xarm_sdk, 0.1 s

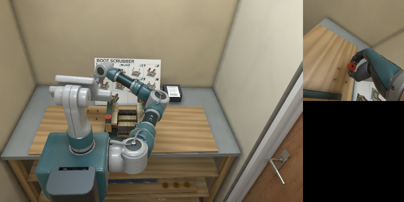R 567 82 173, 0 0 -100, 17 99 0, 22, tips 15 29 124, 24 67 125, 6 65 124, -10 43 56, -22 42 51. Base. Camera -424 -153 996, 76 -9 -64, -6 -100 7
arm.set_servo_cartesian([567.4, 81.9, 173.5, 179.9, 0.2, 170.1])
arm.set_gripper_position(194)
arm.move_thumb(15.4, 29.1, 123.8)
arm.move_index(23.6, 67.3, 125.3)
arm.move_middle(5.8, 64.7, 124.4)
arm.move_ring(-10.4, 42.6, 55.8)
arm.move_little(-21.8, 41.7, 51.0)
base.move(0.0, 0.0, 0.0)

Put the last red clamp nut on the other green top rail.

arm.set_servo_cartesian([569.9, 18.5, 190.1, 179.8, -0.2, 180.6])
arm.set_gripper_position(59)
arm.move_thumb(18.1, 49.7, 116.8)
arm.move_index(22.1, 54.7, 121.3)
arm.move_middle(5.4, 56.8, 121.5)
arm.move_ring(-10.6, 42.3, 55.9)
arm.move_little(-21.0, 40.8, 51.7)
